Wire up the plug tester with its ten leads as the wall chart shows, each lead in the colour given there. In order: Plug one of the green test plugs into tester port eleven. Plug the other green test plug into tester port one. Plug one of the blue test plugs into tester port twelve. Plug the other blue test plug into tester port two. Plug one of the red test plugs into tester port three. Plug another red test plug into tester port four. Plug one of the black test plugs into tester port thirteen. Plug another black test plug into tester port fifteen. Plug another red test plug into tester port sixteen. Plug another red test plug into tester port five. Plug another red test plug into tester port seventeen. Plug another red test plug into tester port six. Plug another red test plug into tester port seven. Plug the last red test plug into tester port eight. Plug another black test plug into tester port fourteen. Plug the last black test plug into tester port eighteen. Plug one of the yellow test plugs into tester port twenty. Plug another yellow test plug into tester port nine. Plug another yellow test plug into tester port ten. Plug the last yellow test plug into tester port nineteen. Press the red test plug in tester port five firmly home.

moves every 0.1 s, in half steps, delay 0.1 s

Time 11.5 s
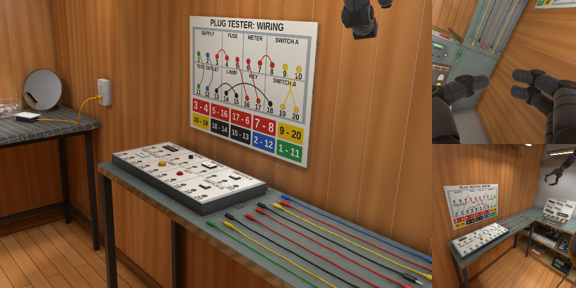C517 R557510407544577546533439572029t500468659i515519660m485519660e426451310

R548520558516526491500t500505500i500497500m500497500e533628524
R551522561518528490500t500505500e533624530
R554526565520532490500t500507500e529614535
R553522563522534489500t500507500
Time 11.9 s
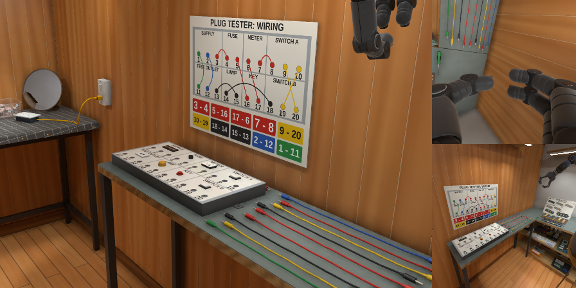C517 R570516422559567545543427553018t500476659i515516660m485516660e434477317

R549522560523534491500t500506500
R542522555523534493500t500505500
R539522549521532494500t500501499i500498499m500498499
R534522546521532494500t500501500i500499500m500499500
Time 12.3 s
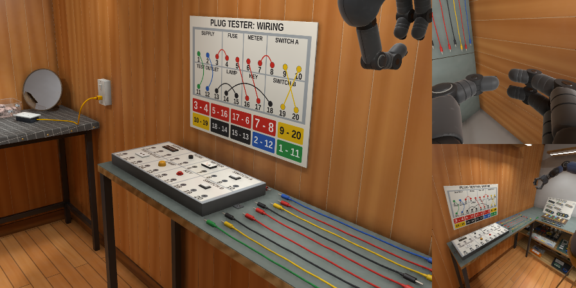C517 R579520432570559541550419532012t500481659i515516660m485516660e439495326

R531522543522534496500t500501499i500499499m500499499
R524524540524534497500t500502500i500501500m500501500
R522526538524534497500e506584552
R517528535522532500500e503590556
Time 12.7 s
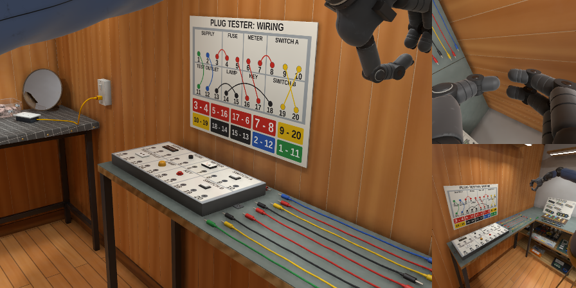C517 R586526440579552533553415505011t500483658i515516660m485516660e442511336

R513530532523532502500
R510530531523534502500
R506532529523534502500
R500536529523532503500
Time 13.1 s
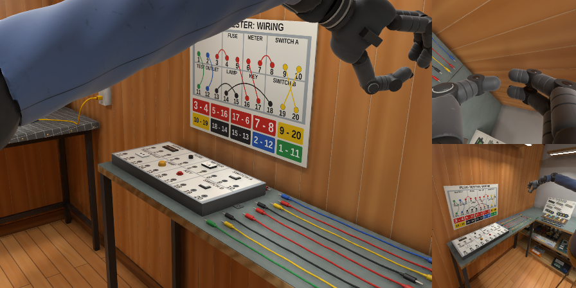C517 R589532447584549522553418478011t500483658i515516660m485516660e443527348

R497538525523532503500
R495538524522532506500
R491540524522532506500
R487540525522532506500e495546548
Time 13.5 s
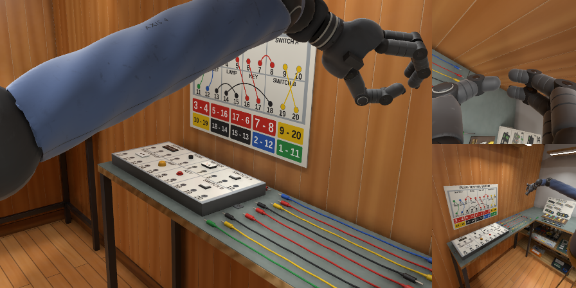C517 R588541452586550512549427453011t500483658i515516660m485516660e442539359

R482544524522532508500e493542546
R480544522522532508500e493542546
R477546525522532510500e491542549
R473548526522532510500
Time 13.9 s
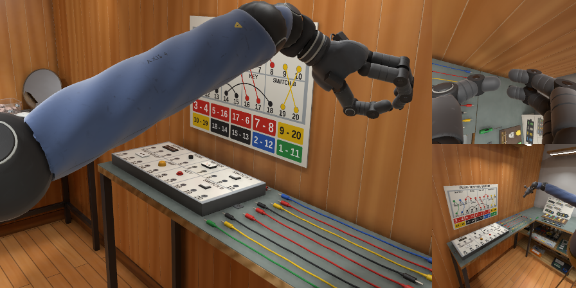C517 R584553457583555500539441429011t500483658i515516660m485516660e440549369

R471548526522532510500
R466552525522532510500
R462550526521532512500
R459550529521530512500
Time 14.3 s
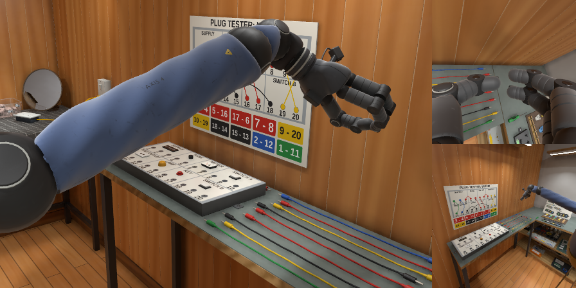C517 R577564462577563491525457413011t500483658i515516660m485516660e437557380

R455552531521530512500
R453552530519532514500
R449552531519532514500
R449552533519530514500
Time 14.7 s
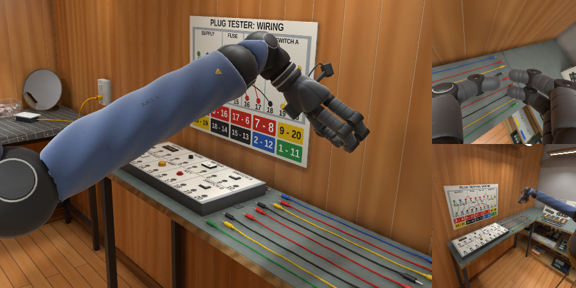C517 R567576469568572485508473404011t500483658i515516660m485516660e433565390

R447552533519530514500
R442550538519532514500
R438548539518532517500
R435548540518532517500
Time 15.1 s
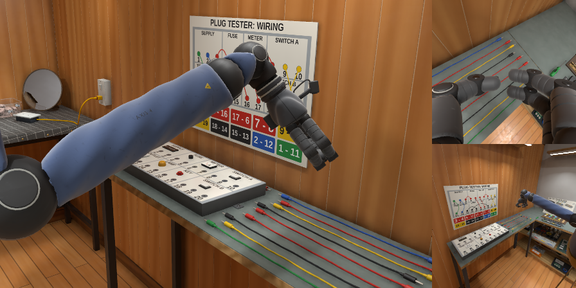C517 R556587475557580483491485402011t500483658i515516660m485516660e428571400

R433548542516532517500
R431548542516532519500e472530563
R431546542516530519500
R428544545516530519500
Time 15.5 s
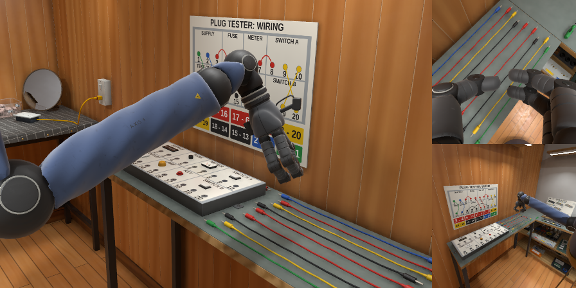C517 R542598484542589482470495405011t500483658i515516660m485516660e422577411

R426540548516532519500
R422538550514532520500
R421534553512532520500
R419530555513530522500
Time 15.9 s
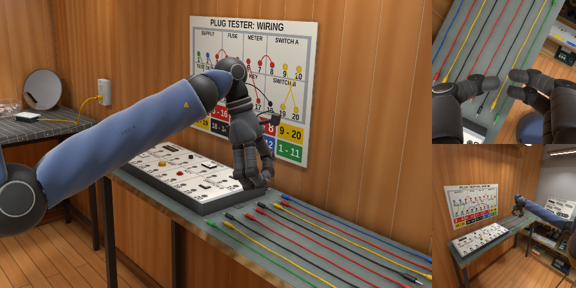C517 R524607496523596485447500415011t500483658i515516660m485516660e416582422

R419530555513530522500
R417530555513532522500e462520565
R419528553511530522500
R424526550510528520500
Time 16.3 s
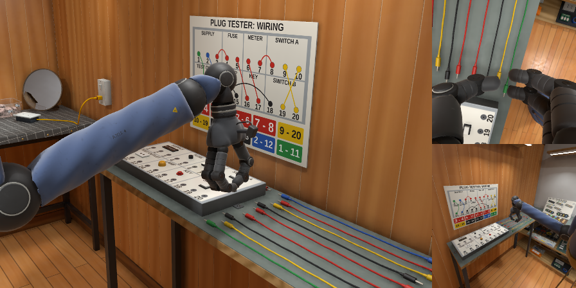C517 R506614507505599490430497429011t500483658i515516660m485516660e408586433

R439522541509522516500
R455516529507516513500
R469508520504510507500
R486500509501506504500
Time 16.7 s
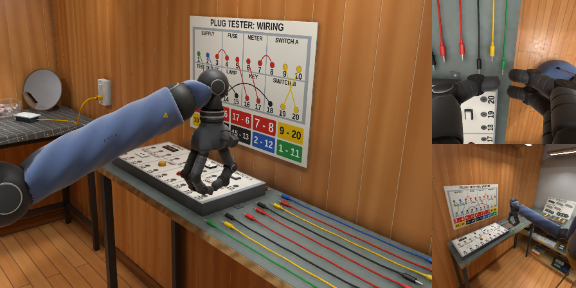C517 R498617513497600494423494437011t500483658i515516660m485516660e402588439

hold
R498496500
hold
hold
R505508493502500502500
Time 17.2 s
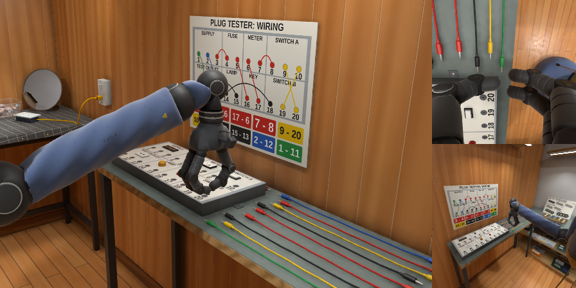C517 R498617513496600494422494437011t500483658i515516660m485516660e402588440

R514520481505500503500
R524536469507500507500
R531546459510500508500
R536554454512498508500
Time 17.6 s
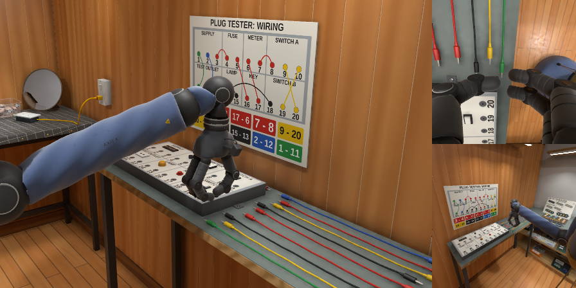C517 R502623509492600499423493437011t500483658i515516660m485516660e399589444

R538558454512498508500
R529556463507500507500
R518548476505500503500
R506534489502500500500
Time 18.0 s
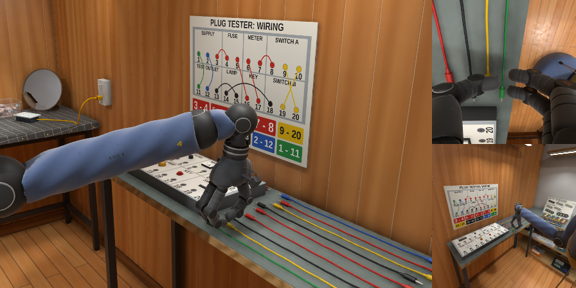C517 R509636501485599507424493436011t500483658i515516660m485516660e398588451

R498522498
R491510508
R487504515
R482502520
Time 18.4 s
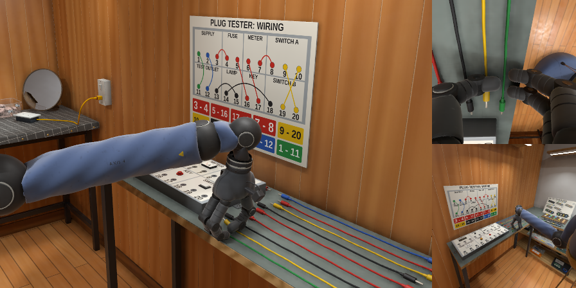C517 R509640501486599508423494436010t500484658i515516660m485516660e397589451

R480502522
R478502523t500499502
R478502523
R478502523t500498502
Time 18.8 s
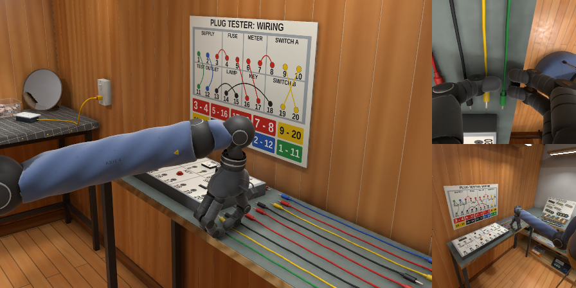C517 R505640505486599508423494436009t500484658i515516660m485516660e395589452

R482502520t500498502e491500514
R486502511e494500511
R491502506
Rt500497502
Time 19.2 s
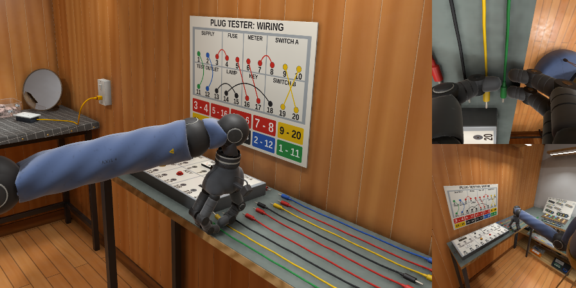C517 R503640508486599508423494436010t500484658i515516660m485516660e393590453

hold
Rt500502502i500496500m500496500
Rt500504501i500495500m500495500
Rt500504500m500495500
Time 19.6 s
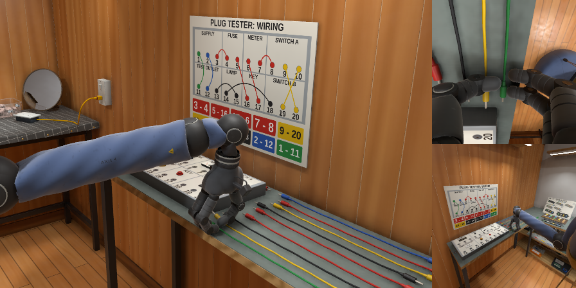C517 R503640508486599508423494436006t500485658i515514660m485514660e393589453

Rt500504500i500495500m500499500
Rt500499500
Rt500498500i500496500
Ri500495500
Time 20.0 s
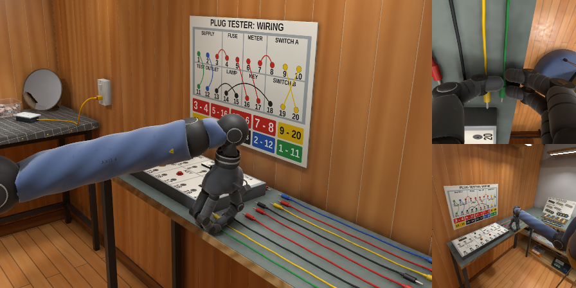C517 R503640508486599507423494436001t500487658i515509660m485513660e393589453

hold
Ri500496501
Rt500501500i500501500
Rt500503499i500499499m500498499
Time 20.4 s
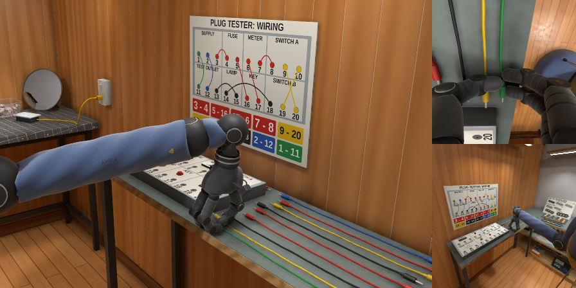C517 R503640508486599507423494436001t500486658i515506660m485513660e393589453

Rm500497499
Rt500503499
hold
hold
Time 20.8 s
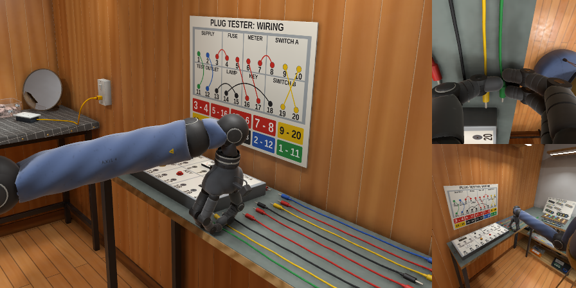C517 R503640508486599507423494436000t500487658i515506659m485512660e393589453

R496492501
R496482501
R496466501
R498454500
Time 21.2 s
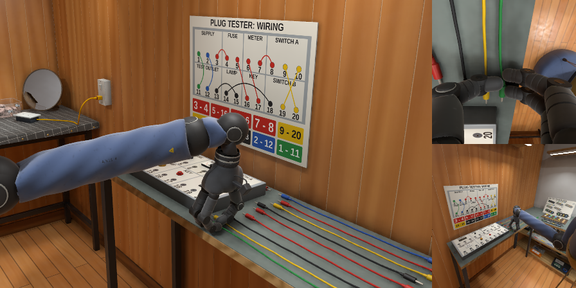C517 R503638508486599507423494436000t500487658i515506660m485512660e393589452

R498452500i500498499
R498460500
R498476500
hold
